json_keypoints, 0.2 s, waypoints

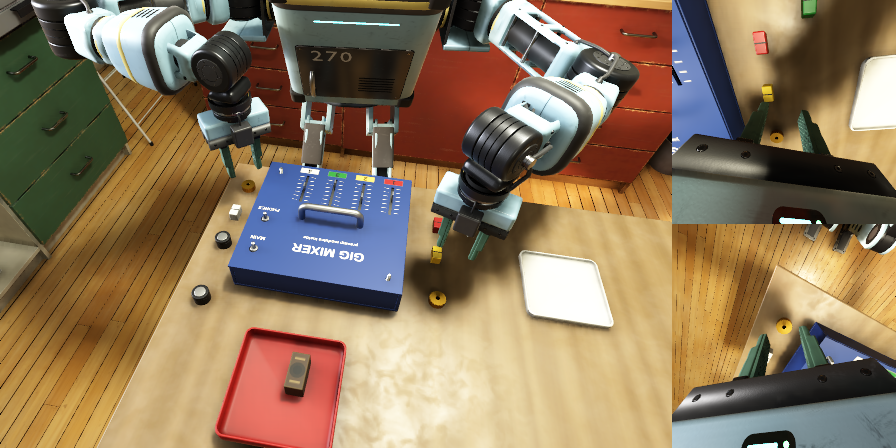R 428 -199 893, 0 1 -100, -53 85 1, 42. L 594 183 894, -2 0 -100, 43 90 -1, 42. Base. Camera 1014 -5 1420, -65 -2 -76, -5 100 2
{"right": {"points": [427.7, -200.4, 1012.8, 444.0, -225.2, 892.4, 411.1, -172.5, 893.1]}, "left": {"points": [595.9, 183.5, 1014.1, 607.2, 211.1, 893.7, 580.3, 154.8, 894.5]}, "base": [0.0, 0.0, 0.000]}

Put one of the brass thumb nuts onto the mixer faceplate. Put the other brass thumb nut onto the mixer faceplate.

{"right": {"points": [428.8, -199.4, 1001.8, 446.2, -223.6, 881.5, 411.0, -172.4, 882.1]}, "left": {"points": [632.4, 166.7, 1002.1, 639.9, 195.8, 881.8, 622.7, 135.8, 882.4]}, "base": [0.1, 0.0, 0.000]}
